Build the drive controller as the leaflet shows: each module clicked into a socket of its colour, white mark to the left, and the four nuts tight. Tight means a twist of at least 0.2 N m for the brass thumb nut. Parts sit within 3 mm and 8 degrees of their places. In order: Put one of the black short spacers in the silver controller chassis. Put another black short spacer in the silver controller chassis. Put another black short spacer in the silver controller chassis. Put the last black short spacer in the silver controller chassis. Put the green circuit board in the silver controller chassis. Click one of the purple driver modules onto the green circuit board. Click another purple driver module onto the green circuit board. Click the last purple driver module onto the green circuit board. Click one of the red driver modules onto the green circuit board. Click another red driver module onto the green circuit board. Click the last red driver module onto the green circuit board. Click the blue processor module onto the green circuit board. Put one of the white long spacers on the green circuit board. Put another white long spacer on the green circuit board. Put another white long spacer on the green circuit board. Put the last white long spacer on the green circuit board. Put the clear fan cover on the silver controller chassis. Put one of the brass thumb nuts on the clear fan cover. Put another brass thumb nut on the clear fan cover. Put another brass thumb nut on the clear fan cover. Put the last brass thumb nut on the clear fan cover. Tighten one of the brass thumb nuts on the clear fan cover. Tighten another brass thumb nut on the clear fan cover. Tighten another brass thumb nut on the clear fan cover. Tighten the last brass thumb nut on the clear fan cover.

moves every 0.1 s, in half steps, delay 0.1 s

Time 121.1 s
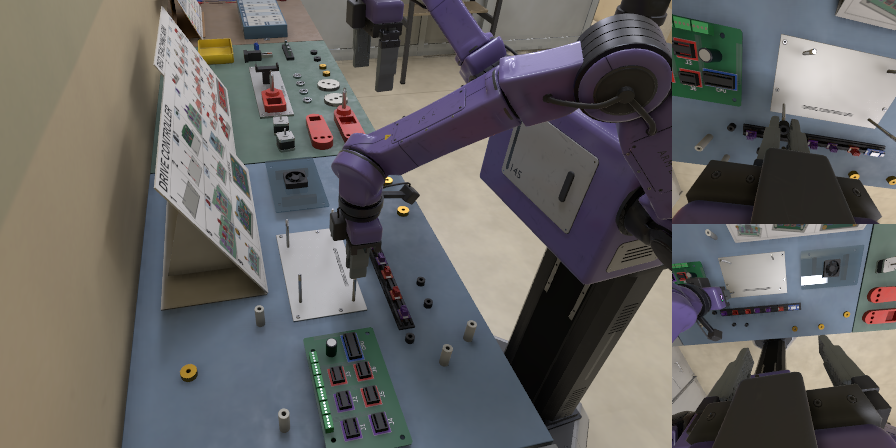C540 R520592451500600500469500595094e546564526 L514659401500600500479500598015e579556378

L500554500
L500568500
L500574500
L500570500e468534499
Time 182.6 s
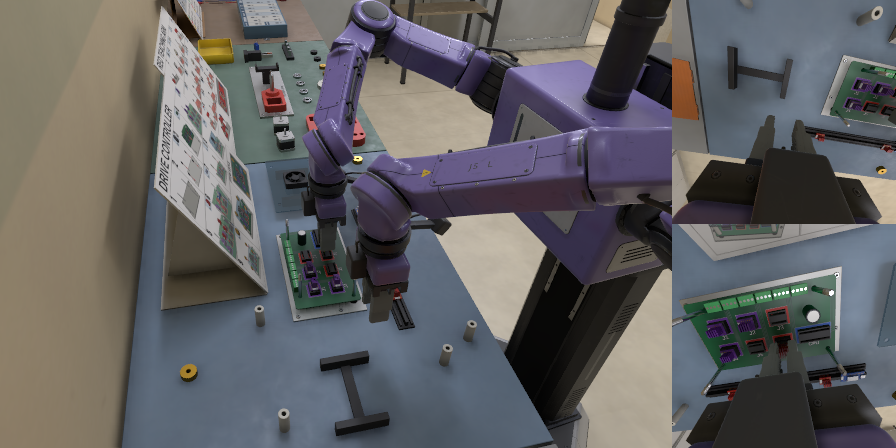C540 R502668428500600500479500598013e521589506 L520648371500600500478500598027e589560337

R500514500500502500500
R500516500
R500518500
R500520500
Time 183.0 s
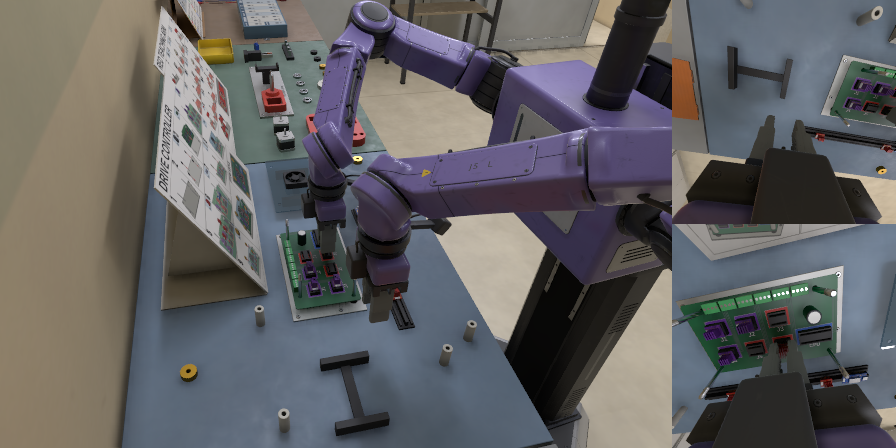C540 R502669428500600500479500598013e521590506 L520648371500600500478500598027e589560337

R500522500
R500526500e494520502
Re495520504
R500518500
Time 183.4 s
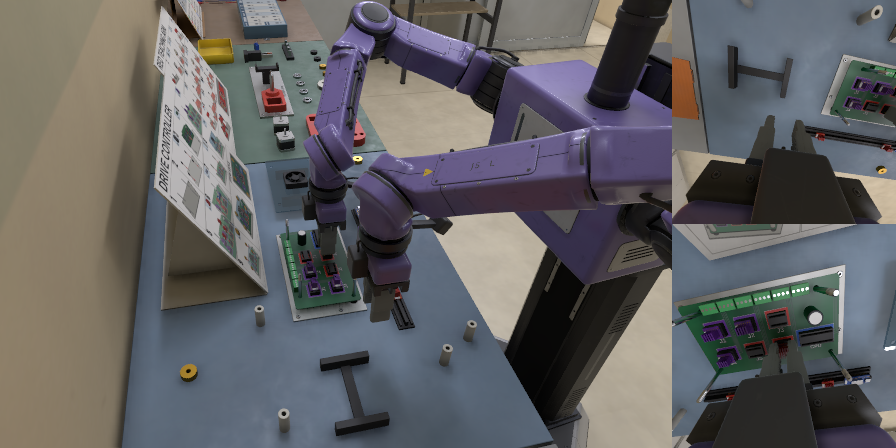C540 R502670428499600500479500598013e521591506 L520648371500600500478500598027e589560337

R500506500
R500496500
R500494500
hold
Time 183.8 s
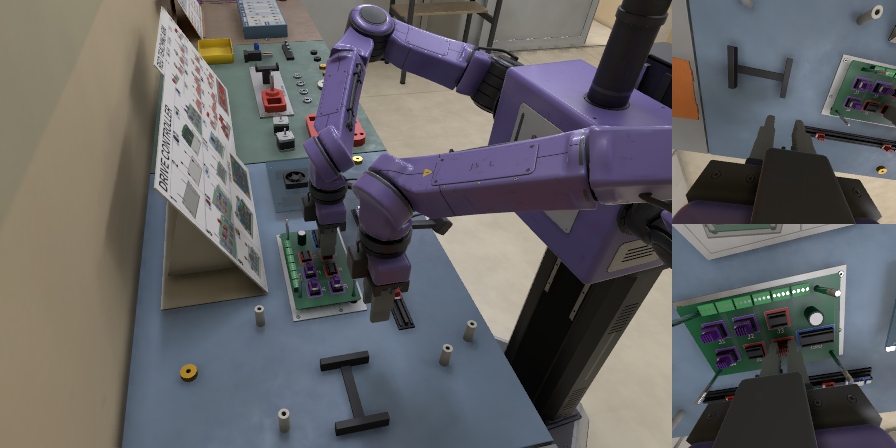C540 R502671428500600500479500598013e521592506 L520648371500600500478500598027e589560337

hold
hold
hold
hold
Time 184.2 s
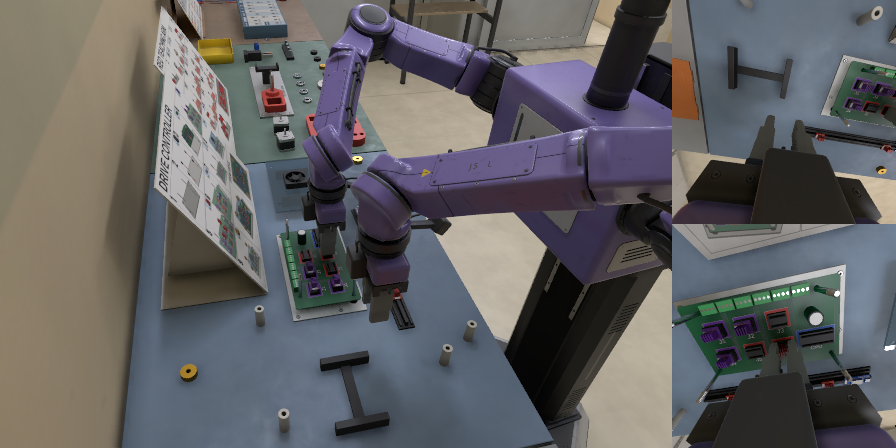C540 R502670428500600500479500598013e521591506 L520648371500600500478500598027e589560337

hold
R500500500
R500502500
hold
R500502500500500500511
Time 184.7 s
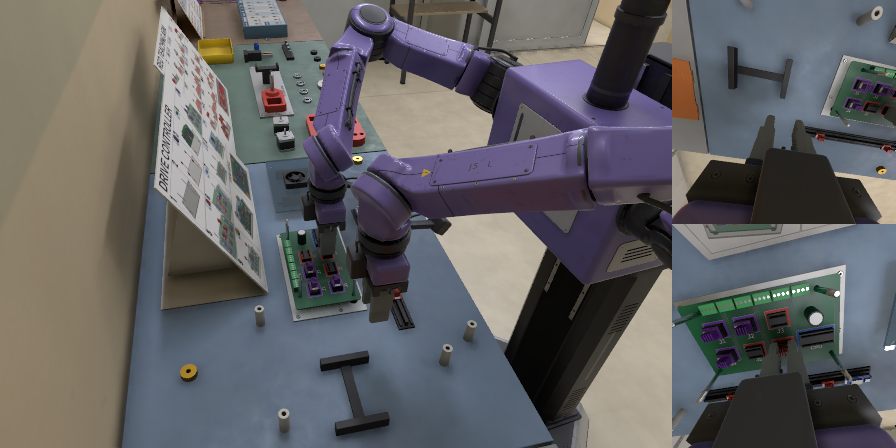C540 R502670428500600500479500598013e521591506 L520648371500600500478500598027e589560337

hold
hold
hold
R501498502 L501502502
R501488502 L506508515
